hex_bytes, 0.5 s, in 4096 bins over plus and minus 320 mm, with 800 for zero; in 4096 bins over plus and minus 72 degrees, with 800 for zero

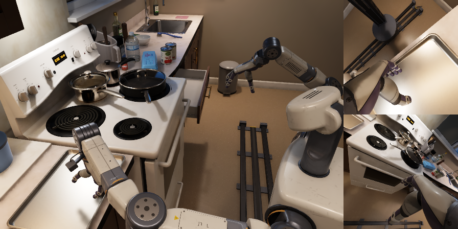R 299 568 1118, 0 100 0, -87 0 50, 96, tips 15 -12 123, 21 106 124, 4 106 125, -13 107 122, -28 104 102. L -311 718 671, -61 78 14, -76 -62 18, 75, tips 15 -1 124, 21 -91 126, 4 -92 125, -12 -93 122, -27 -95 107. Base. Camera 1667, -1 53 85, 100 2 0

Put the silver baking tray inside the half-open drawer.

8008008008008008000008008008008008008008008008008008008008008008007FF71874D8067FF7FD33F8008008008007FF7FA8007F9801800800800800800800800800800
